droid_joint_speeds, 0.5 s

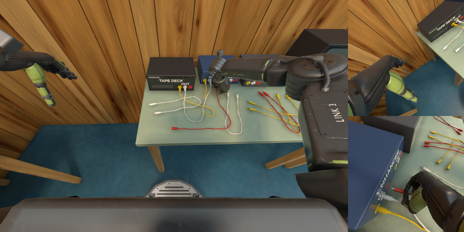R joints 96 24 -122 65 -104 69 -27, 657 -249 836, 42 21 -88, -5 -96 -26, 0, tips 16 37 107, 19 52 108, 7 45 64, -10 43 57, -22 41 52. L joints 101 85 -67 127 86 -88 41, 381 342 1077, 0 0 -100, -100 0 0, 96, tips 15 12 123, 21 -106 124, 4 -106 125, -13 -107 122, -28 -104 102. Torso joints 366. Base. Head 0 54. Camera 96 1 1325, 59 0 -81, 0 -100 0

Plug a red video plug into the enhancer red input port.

[-0.08, -0.14, 0.07, -0.39, 0.21, 0.14, -0.33, 1.00, 0.000, 0.000, 0.000, 0.000, 0.000, 0.000, 0.000, 0.000, 0.000, 0.000, 0.000, 0.000, 0.000, 0.000, 0.000, 0.00, 0.00, 0.00, 0.00, 0.00, 0.00, 0.00, 0.00, 0.000, 0.000, 0.000, 0.000, 0.000, 0.000, 0.000, 0.000, 0.000, 0.000, 0.000, 0.000, 0.000, 0.000, 0.000, 0.000, 0.000, 0.000, 0.000, 0.00, 0.00]
